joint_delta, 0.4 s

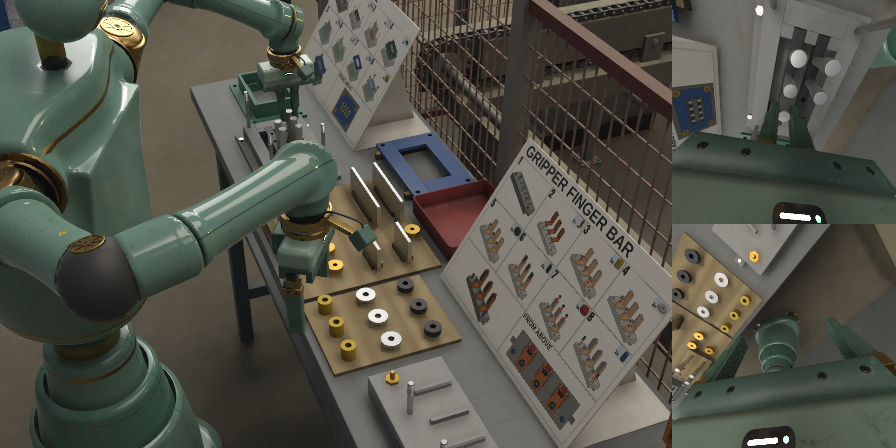R joints 121 49 -105 104 -109 109 -152, 471 -246 220, 0 -1 -100, -17 -98 1, 110. L joints 76 95 -78 119 116 -96 -13, 342 464 92, 1 -1 -100, -91 -41 -1, 15. Torso joints 331. Base. Camera 607 -1144 1041, -8 79 -61, 100 9 -2

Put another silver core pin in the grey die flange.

L499499499499498502500515 B500500500
